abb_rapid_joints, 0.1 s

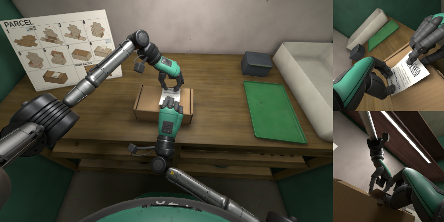R joints 9 11 -61 92 -102 -71 107, 452 18 108, 95 -7 -31, 30 -10 95, 6, tips 15 32 123, 16 61 125, 6 44 71, -10 41 65, -21 39 59. L joints 56 16 -47 68 77 -78 -59, 540 13 96, 1 -3 -100, 2 100 -3, 24, tips 15 -27 124, 23 -66 126, 6 -66 125, -10 -40 66, -21 -39 60. Torso joints 295. Base. Head 3 50. Camera 106 4 540, 58 4 -81, 6 -100 0
T_ROB_R: MoveAbsJ [9.4,10.9,-61.3,91.8,-102.3,-71.0,107.2], vmax, fine, tool0;
T_ROB_R: g_MoveTo 5.9;
T_ROB_R: Set_thumb [15.1,31.7,123.4];
T_ROB_R: Set_index [15.8,60.9,125.4];
T_ROB_R: Set_middle [6.4,44.4,71.2];
T_ROB_R: Set_ring [-9.7,40.6,64.8];
T_ROB_R: Set_little [-21.1,39.2,58.9];
T_ROB_L: MoveAbsJ [56.3,16.3,-46.5,67.5,76.9,-78.0,-59.3], vmax, fine, tool0;
T_ROB_L: g_MoveTo 23.9;
T_ROB_L: Set_thumb [15.0,-27.4,124.2];
T_ROB_L: Set_index [23.3,-66.2,125.5];
T_ROB_L: Set_middle [6.0,-66.2,125.3];
T_ROB_L: Set_ring [-9.8,-40.0,65.9];
T_ROB_L: Set_little [-21.3,-39.3,59.8];
Set_torso [294.8];
Set_base [0.0,0.0,0.0];
Set_head [3.2,50.4];

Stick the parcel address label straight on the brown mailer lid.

T_ROB_R: MoveAbsJ [9.2,10.9,-61.5,92.0,-102.4,-71.1,107.0], vmax, fine, tool0;
T_ROB_R: g_MoveTo 12.8;
T_ROB_R: Set_thumb [15.4,25.2,124.8];
T_ROB_R: Set_index [15.6,60.8,124.9];
T_ROB_R: Set_middle [6.4,44.3,73.2];
T_ROB_R: Set_ring [-9.8,40.7,65.5];
T_ROB_R: Set_little [-20.9,39.6,58.6];
T_ROB_L: MoveAbsJ [55.8,16.2,-46.5,66.8,77.1,-77.7,-60.2], vmax, fine, tool0;
T_ROB_L: g_MoveTo 24.8;
T_ROB_L: Set_thumb [14.7,-27.2,124.1];
T_ROB_L: Set_index [23.3,-66.4,125.6];
T_ROB_L: Set_middle [6.0,-66.4,125.3];
T_ROB_L: Set_little [-21.0,-39.4,59.9];
Set_base [0.1,0.0,0.0];
